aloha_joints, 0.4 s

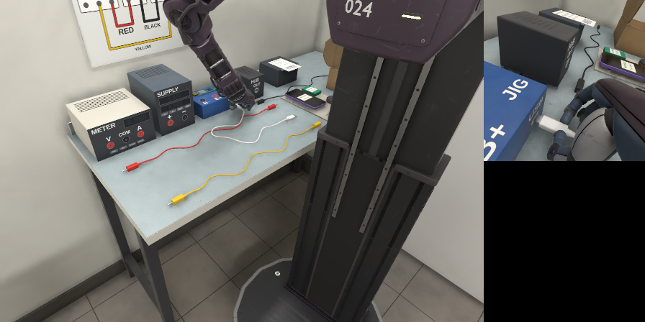R joints 0 62 -125 72 46 -22 -97, -196 -503 797, -10 -43 -90, -98 17 3, 3, tips 16 28 90, 17 49 92, 5 38 52, -9 36 47, -18 35 43. Torso joints 828. Base. Camera 528 128 1322, -60 -50 -62, -65 76 2
[0.003, 1.089, -2.178, 1.249, 0.800, -0.379, -1.696, 0.03, 0.016, 0.028, 0.090, 0.017, 0.049, 0.092, 0.005, 0.038, 0.052, -0.009, 0.036, 0.047, -0.018, 0.035, 0.043, 0.828, 0.000, 0.000, 0.000]

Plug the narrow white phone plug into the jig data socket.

[0.005, 1.084, -2.192, 1.224, 0.826, -0.357, -1.718, 0.01, 0.017, 0.036, 0.087, 0.017, 0.041, 0.087, 0.005, 0.037, 0.053, -0.009, 0.036, 0.047, -0.018, 0.035, 0.043, 0.828, 0.000, 0.000, 0.000]
